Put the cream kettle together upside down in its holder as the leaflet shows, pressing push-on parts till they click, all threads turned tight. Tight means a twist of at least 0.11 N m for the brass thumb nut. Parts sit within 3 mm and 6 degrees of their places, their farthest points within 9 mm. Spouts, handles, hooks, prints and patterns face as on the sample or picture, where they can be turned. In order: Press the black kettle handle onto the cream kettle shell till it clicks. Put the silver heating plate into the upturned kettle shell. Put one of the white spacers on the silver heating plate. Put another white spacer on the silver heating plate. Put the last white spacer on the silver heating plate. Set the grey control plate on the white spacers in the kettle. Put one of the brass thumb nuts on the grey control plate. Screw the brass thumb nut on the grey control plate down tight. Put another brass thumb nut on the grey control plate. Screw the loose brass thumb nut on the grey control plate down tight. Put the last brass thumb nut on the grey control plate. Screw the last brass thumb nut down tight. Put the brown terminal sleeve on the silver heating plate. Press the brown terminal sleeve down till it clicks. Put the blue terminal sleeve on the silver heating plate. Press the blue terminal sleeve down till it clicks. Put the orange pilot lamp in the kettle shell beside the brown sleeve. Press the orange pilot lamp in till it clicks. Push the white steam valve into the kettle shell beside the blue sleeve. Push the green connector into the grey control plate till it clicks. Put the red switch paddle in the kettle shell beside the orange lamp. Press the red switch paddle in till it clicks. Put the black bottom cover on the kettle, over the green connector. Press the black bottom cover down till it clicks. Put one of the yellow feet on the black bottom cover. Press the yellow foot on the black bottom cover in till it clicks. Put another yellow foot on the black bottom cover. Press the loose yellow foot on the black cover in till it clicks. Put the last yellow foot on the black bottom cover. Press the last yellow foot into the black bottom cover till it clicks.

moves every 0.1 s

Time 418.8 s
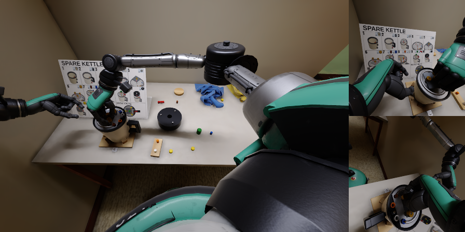C550 R434599326500600500423500436004t511533624i520559625m507545570r490542561l479540556e533542332 L402596332571570505506501400022t515479624i515428625m506457574r490460566l479461560e390563225 E468548

hold
Rt508512496
Rt504508497i500492497
Rt502501499i499500499
Rt502496500i499505500
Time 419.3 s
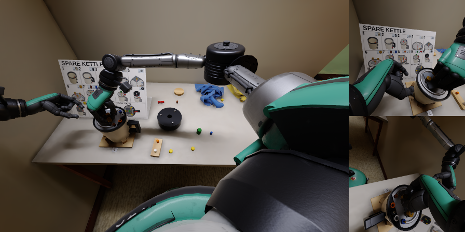C550 R434599326500600500423500436006t515532624i516560625m507545570r490542561l479540556e533542332 L402596332571570505506501400022t515479624i515428625m506457574r490460566l479461560e390563225 E468548

Rt502496500
Rt501497500
hold
Rt499499500
Rt499500500
Rm500500502r500499501l500500501
Rt499500501m499499504r500498504l500498503
hold
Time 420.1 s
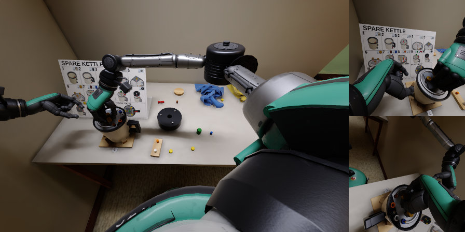C550 R434599326500600500423500436012t516528624i515565626m507545572r490541563l478540557e533542332 L402596332571570505506501400022t515479624i515428625m506457574r490460566l479461560e390563225 E468548

Rt499504500i500495500r500499503l500499503
Rt499506500
Rt499506500i500494500
Rt500501499i500497499
Rt500505498i501493498r500501499l501501499
Rt501509497i502489496m500500497r500500497l501501497
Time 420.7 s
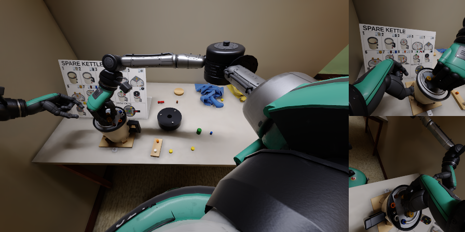C550 R434599326500600500423500436006t515531624i515561626m506544574r490540566l478539560e533542332 L402596332571570505506501400022t515479624i515428625m506457574r490460566l479461560e390563225 E468548

Ri502491497
Rt500505499i500495499m500500497r500500497l501500497
Rt500504499i500497499m500500497r500500497l500500498
Rm500500497r500501498l500500498
Rr500501498l500501499
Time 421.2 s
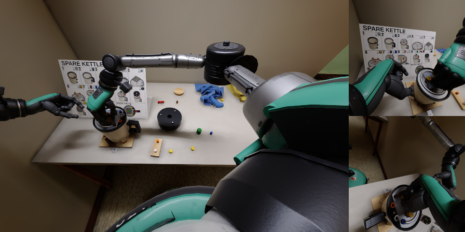C550 R434599326500600500423500436006t515532624i516560625m506544569r490540561l479540555e533542332 L402596332571570505506501400022t515479624i515428625m506457574r490460566l479461560e390563225 E468548

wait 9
Rt501506498i501494498m500500501r500500501l500500501
Rt500496500i500504500m500500502r500500502l500500502
Rt499495500i501505500m500500503r500500503
Rt494496500i505504500m500500503l500500502
Rt490501500i510499500m500500503r500500502l501500502
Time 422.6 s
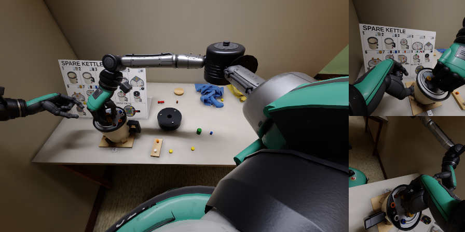C550 R434599326500600500423500436012t512528624i519564625m506544572r490541563l478540557e533542332 L402596332571570505506501400022t515479624i515428625m506457574r490460566l479461560e390563225 E468548

Rt488505500i512495500r500500502
Rt491507500i508493500m500500502l500500502
Rt498508500i502493499r500500502
Rt505511499i496490498
Rt509512499i494489497m500501501
